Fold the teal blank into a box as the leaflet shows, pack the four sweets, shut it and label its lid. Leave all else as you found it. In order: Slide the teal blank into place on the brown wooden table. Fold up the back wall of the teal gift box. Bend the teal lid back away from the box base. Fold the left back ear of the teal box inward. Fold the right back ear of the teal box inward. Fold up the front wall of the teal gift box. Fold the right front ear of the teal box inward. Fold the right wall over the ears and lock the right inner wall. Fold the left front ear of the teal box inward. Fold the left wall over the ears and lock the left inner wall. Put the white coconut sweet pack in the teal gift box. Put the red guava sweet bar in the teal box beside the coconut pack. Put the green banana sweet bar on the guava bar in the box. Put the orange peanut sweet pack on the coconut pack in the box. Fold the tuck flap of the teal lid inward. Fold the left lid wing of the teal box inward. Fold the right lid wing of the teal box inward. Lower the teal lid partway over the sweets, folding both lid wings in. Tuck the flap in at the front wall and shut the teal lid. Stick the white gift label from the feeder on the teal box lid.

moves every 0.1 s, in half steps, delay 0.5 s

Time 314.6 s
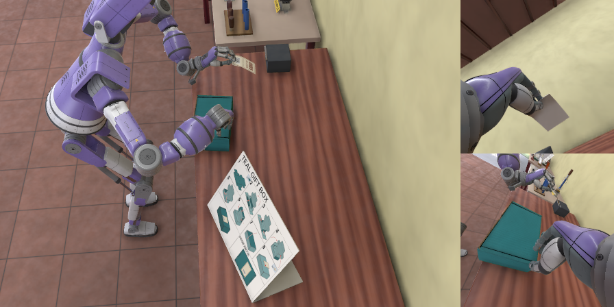C552 R481869573493600502528500596026t515526624i521567626m504568625r487567622e422828505 L491858659598518494482598501000t515459624i521446625m504447625r487448621e412837721

L450508403498502496500e514550427
L452510404500500496500e511550423
L452512402500500496500e505548416
L454514402500502496500e499544414
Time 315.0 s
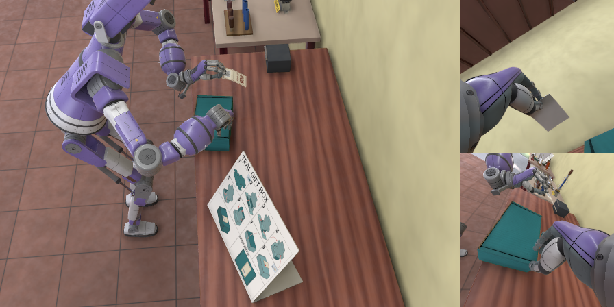C552 R481869573493600502528500596026t515526624i521567626m504568625r487567622e422828505 L480859638599516494484599501000t515459624i521446625m504447625r487448621e416847710

L454514404500502496500e495540413
L456514408e483542416
L475508444e482526450
L492504481
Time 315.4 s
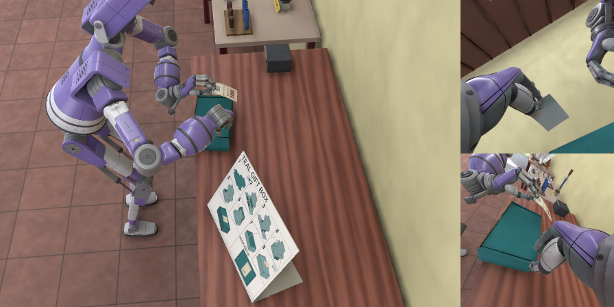C552 R481869573493600502528500596026t515526624i521567626m504568625r487567622e422828505 L470861618599513494487599500000t515459624i521446625m504447625r487448621e418858693

R500500502
hold
hold
hold
